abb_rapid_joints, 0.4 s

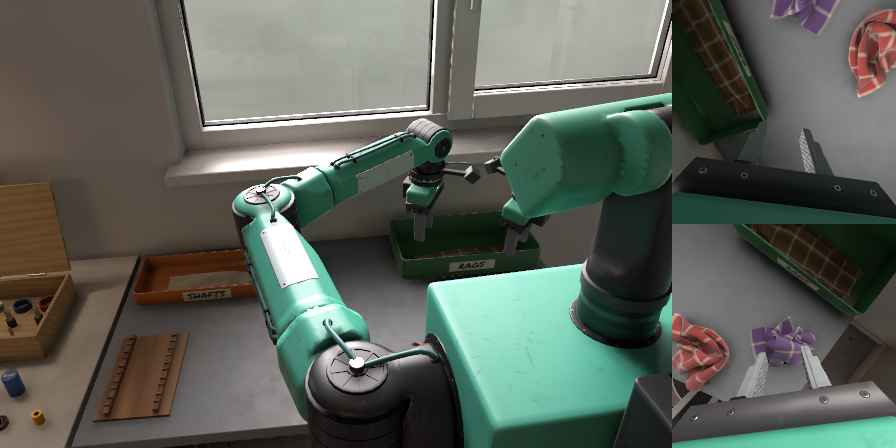R joints 100 41 -97 110 87 -83 29, 577 -162 183, 18 0 -98, 64 -76 11, 44. L joints 91 14 -86 77 87 -92 -61, 664 8 185, 6 -1 -100, -83 56 -5, 43. Torso joints 576. Base. Camera -316 307 829, 85 -10 -52, -14 -99 -4
T_ROB_R: MoveAbsJ [99.6,41.0,-96.6,110.1,87.0,-83.5,28.7], vmax, fine, tool0;
T_ROB_R: g_MoveTo 43.7;
T_ROB_L: MoveAbsJ [91.3,14.4,-85.9,77.5,87.3,-92.5,-60.9], vmax, fine, tool0;
T_ROB_L: g_MoveTo 43.4;
Set_torso [575.8];
Set_base [0.0,0.0,0.0];

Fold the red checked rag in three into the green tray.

T_ROB_R: MoveAbsJ [100.5,38.4,-97.0,118.8,87.5,-83.9,55.2], vmax, fine, tool0;
T_ROB_L: MoveAbsJ [90.7,17.6,-85.3,82.9,90.7,-95.2,-67.8], vmax, fine, tool0;
Set_torso [577.1];
Set_base [0.0,-0.2,0.0];
